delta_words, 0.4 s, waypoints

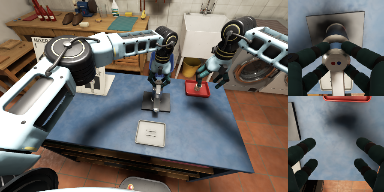R 284 377 381, 0 100 0, 99 0 -11, 58, tips 18 -37 131, 19 37 131, -19 37 131, -19 -38 131. L 73 422 424, -1 100 0, 98 1 -20, 15, tips 20 15 128, 19 -16 129, -19 -17 130, -19 18 130. Base. Head 9 51. Camera 1433, 0 78 63, 100 0 0

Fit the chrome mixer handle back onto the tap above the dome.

R right 0 open 1t500499500i500501500m500501500r500500500 L down 10 ccw 1 close 14t498477488i500539473m500540472r500460472 B500500500
